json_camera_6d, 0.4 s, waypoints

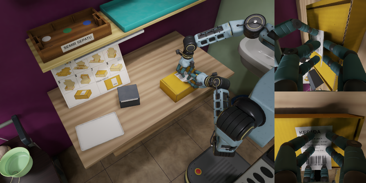R 290 -117 1273, 5 62 79, 82 -48 32, 21, tips 19 -19 131, 19 19 131, -19 20 131, -19 -20 131. L 320 -77 1227, -45 -17 88, 36 86 35, 4, tips 19 13 130, 19 -7 128, -19 -8 129, -19 12 130. Base. Camera 1786, -5 -62 -78
{"right": {"position": [0.290, -0.117, 1.273], "rotation": [-0.574, -0.629, 0.525, 0.818, -0.476, 0.324], "gripper": 0.021, "thumb": [0.019, -0.019, 0.131], "index": [0.019, 0.019, 0.131], "middle": [-0.019, 0.020, 0.131], "ring": [-0.019, -0.020, 0.131]}, "left": {"position": [0.320, -0.077, 1.227], "rotation": [0.817, -0.477, 0.323, 0.363, 0.862, 0.354], "gripper": 0.004, "thumb": [0.019, 0.013, 0.130], "index": [0.019, -0.007, 0.128], "middle": [-0.019, -0.008, 0.129], "ring": [-0.019, 0.012, 0.130]}, "base": [0.000, 0.000, 0.000]}

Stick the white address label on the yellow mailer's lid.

{"right": {"position": [0.292, -0.111, 1.280], "rotation": [-0.574, -0.619, 0.536, 0.817, -0.476, 0.324], "gripper": 0.027, "thumb": [0.019, -0.022, 0.132], "index": [0.019, 0.020, 0.133], "middle": [-0.019, 0.019, 0.131], "ring": [-0.019, -0.019, 0.132]}, "left": {"position": [0.332, -0.068, 1.212], "rotation": [0.817, -0.477, 0.325, 0.339, 0.853, 0.398], "gripper": 0.011, "thumb": [0.019, 0.015, 0.130], "index": [0.019, -0.013, 0.130], "middle": [-0.019, -0.013, 0.131], "ring": [-0.019, 0.013, 0.130]}, "base": [0.000, 0.000, 0.000]}
